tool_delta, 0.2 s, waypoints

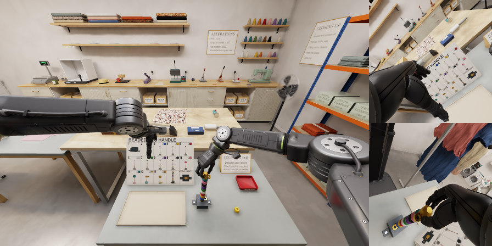R 96 483 366, 1 100 0, -90 1 -43, 24, tips 12 22 105, 20 59 105, 5 58 105, -8 36 48, -18 34 43. L -122 311 354, 0 100 0, 2 0 -100, 81, tips 13 10 103, 18 -89 104, 3 -90 105, -11 -90 102, -24 -88 86. Base. Camera 735, 0 51 86, 100 0 0

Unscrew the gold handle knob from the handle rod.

R501499500499500570505t500497500i500502500m500502500r500499501l500500500 L501500500500500500500 B500500500
